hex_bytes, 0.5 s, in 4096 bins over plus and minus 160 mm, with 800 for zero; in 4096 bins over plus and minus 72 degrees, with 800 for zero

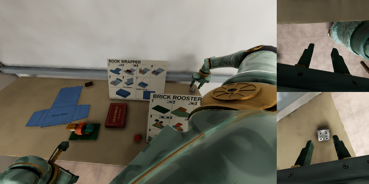R 462 533 529, 0 100 0, 94 0 -33, 48. L -277 509 -10, 0 100 0, 94 0 -34, 42. Base. Head -41 49. Camera 593, 0 75 66, 100 0 0

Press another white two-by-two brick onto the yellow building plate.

8108319F08037FD8B19148008008008008008009D8800800800800800
